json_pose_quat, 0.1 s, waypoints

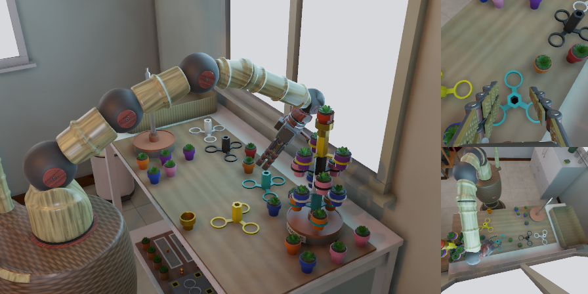R 715 -215 133, -14 48 -86, 96 28 0, 53. Base. Camera -475 -963 992, 68 54 -50, 62 -79 -2
{"arm": {"position": [0.715, -0.215, 0.133], "rotation": [0.209, -0.581, -0.771, -0.155], "gripper": 0.053}, "base": [0.000, 0.000, 0.000]}

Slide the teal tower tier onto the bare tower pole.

{"arm": {"position": [0.718, -0.240, 0.113], "rotation": [0.207, -0.579, -0.773, -0.155]}, "base": [0.000, -0.001, 0.000]}
